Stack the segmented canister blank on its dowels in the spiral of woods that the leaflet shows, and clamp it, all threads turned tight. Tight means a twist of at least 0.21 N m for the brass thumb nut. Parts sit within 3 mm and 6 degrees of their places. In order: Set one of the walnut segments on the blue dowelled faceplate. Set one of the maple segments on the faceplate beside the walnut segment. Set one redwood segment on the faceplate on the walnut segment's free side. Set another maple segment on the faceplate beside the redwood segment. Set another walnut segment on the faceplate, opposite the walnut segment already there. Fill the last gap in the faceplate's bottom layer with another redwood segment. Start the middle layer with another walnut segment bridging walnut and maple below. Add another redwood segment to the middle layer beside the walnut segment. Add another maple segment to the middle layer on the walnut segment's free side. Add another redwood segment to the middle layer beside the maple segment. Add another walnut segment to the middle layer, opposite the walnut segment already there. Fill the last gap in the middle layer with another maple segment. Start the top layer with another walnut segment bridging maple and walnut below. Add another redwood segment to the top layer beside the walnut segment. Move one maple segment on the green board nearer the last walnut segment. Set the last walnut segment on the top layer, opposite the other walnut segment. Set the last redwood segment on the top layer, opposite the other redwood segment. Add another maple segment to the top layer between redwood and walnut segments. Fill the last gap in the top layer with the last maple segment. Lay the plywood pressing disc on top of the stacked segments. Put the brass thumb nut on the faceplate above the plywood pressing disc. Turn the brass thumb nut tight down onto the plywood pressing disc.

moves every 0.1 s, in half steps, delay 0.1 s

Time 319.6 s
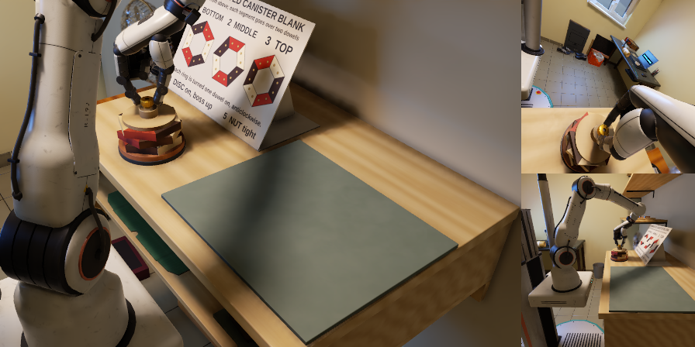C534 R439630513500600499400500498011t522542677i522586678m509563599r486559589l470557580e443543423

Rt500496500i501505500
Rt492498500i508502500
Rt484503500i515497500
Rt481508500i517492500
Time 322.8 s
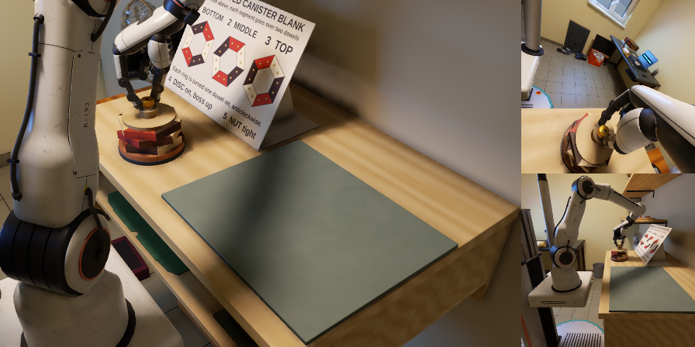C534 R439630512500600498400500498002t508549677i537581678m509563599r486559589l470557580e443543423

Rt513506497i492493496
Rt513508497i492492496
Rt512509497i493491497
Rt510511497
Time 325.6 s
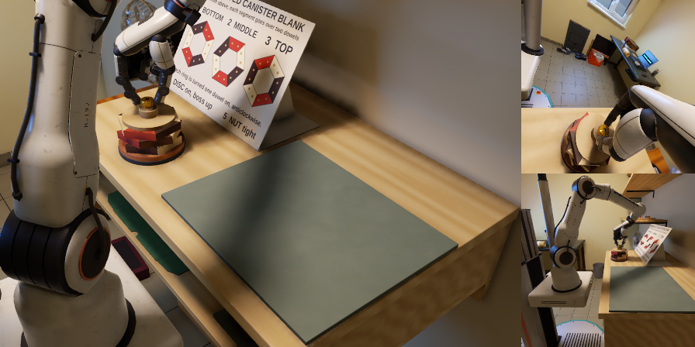C534 R439630512500600499400500498016t524539677i522590677m510563599r486559589l470557580e443543423

Rt485503500i513498500
Rt481508500i517493500
Rt486510500i513491500
Rt496509499i505491499
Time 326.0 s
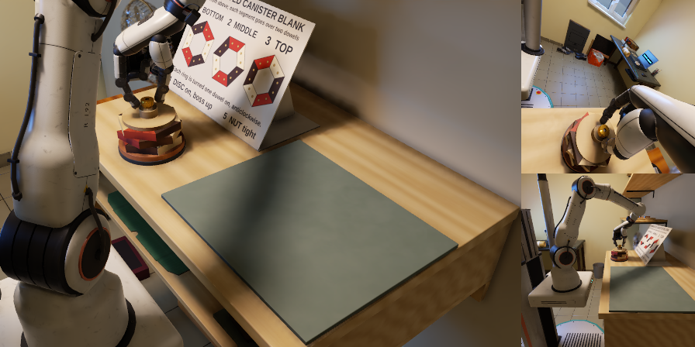C534 R439630512500600499400500498007t504545677i540584678m509563599r486559589l470557580e443543423

Rt505510499i497490498
Rt509511499i494489497
Rt509506500i494491498
Rt509505500i495492498
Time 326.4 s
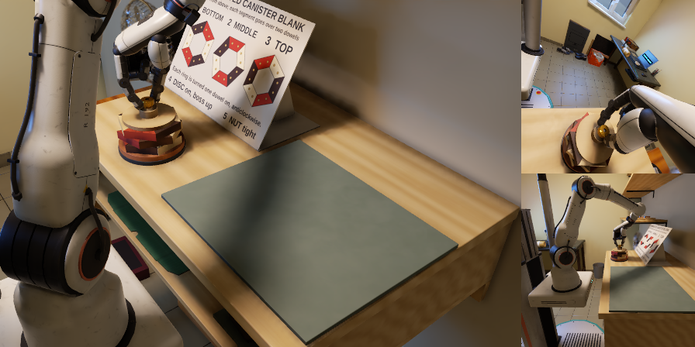C534 R439630512500600498400500498000t506552676i540579678m509563599r486559589l470557580e443543423

Rt510504499i494493497
Rt511504498i493493496
Rt512505498i492493496
Rt513506498i492492496
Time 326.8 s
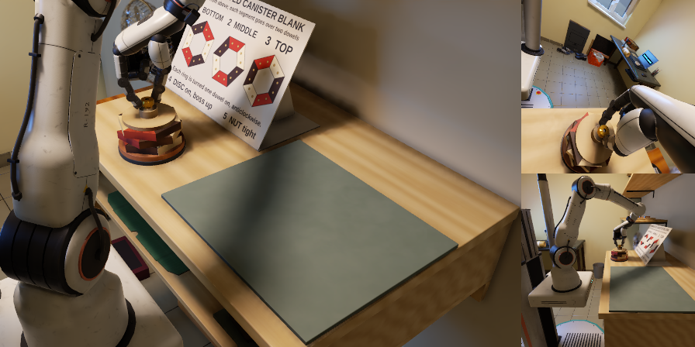C534 R439630512500600498400500498004t510548676i535583678m509563599r486559589l470557580e443543423

Rt513508497i492492496
Rt512509497i493491496
Rt511510497i496490497
Rt505499500i497501500
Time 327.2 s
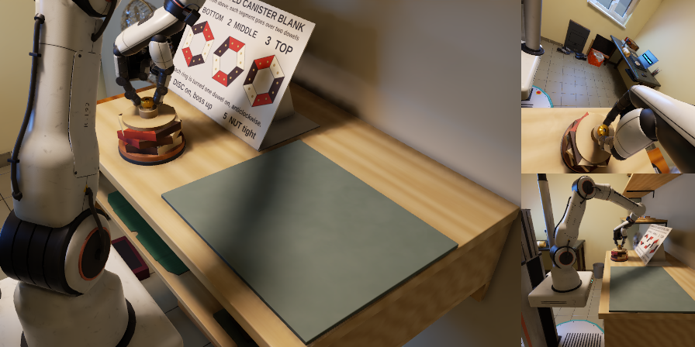C534 R439630513500600499400500498010t520543677i523586677m509563599r486559589l470557580e443543423

Rt503496500i499504500
Rt502495500i500505500
Rt496497500i503503500
Rt488500500i511500500
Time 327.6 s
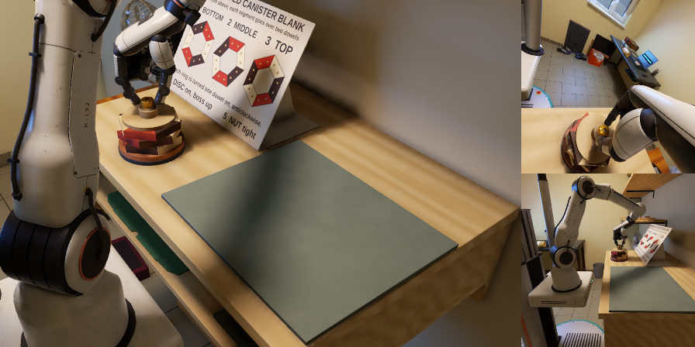C534 R439630512500600499400500498017t524539677i522590677m510563599r486559589l470557580e443543423

Rt482506500i516495500
Rt483509500i516491500
Rt491510500i508491500
Rt501510499i499490498
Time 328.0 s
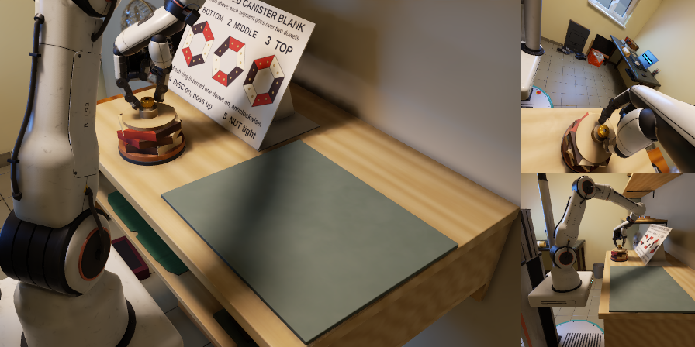C534 R439630512500600499400500498005t502546677i542582678m509563599r486559589l470557580e443543423

Rt508511499i494489497
Rt509510499i493489497
Rt509505500i495492498
Rt509504499i494493497
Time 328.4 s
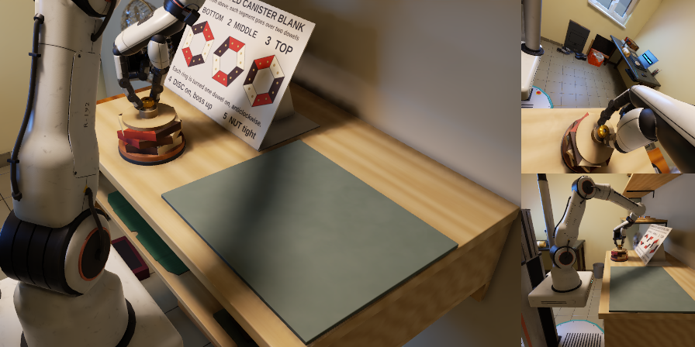C534 R439630512500600498400500498000t506552677i539580678m509563599r486559589l470557580e443543423

Rt510504498i493493496
Rt511504498i492493496
Rt512505498i492492496
Rt513507497i492491496
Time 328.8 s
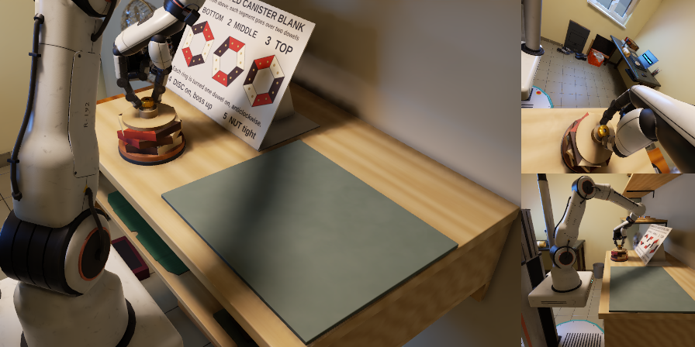C534 R439630512500600498400500498006t511547676i532584678m509563599r486559589l470557580e443543423

Rt512509497i493491496
Rt511511497i496490497
hold
Rt504498500i499503500
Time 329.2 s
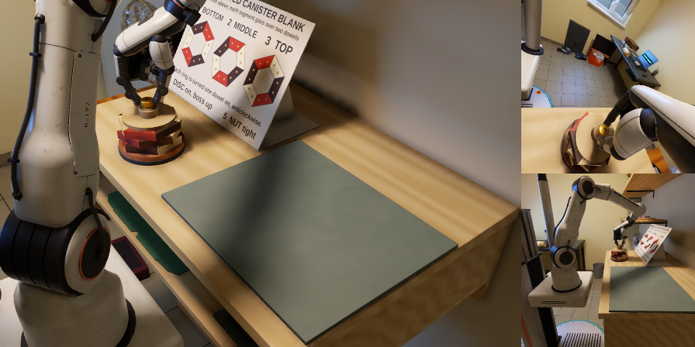C534 R439630513500600499400500498010t522543677i523586678m509563599r486559589l470557580e443543423

Rt502495500i499505500
Rt499495500i500505500
Rt491498500i507502500
Rt484503500i515497500
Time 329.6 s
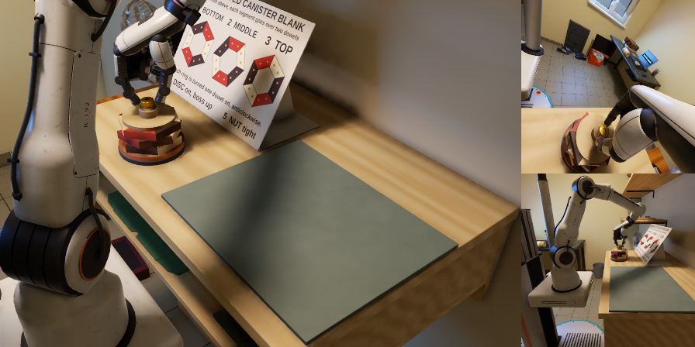C534 R439630512500600499400500498017t522538677i523591678m509563599r486559589l470557580e443543423

Rt482508500i517492500
R500500497t488510500i511491500
Rt497510500i502491499
Rt506511499i496490498
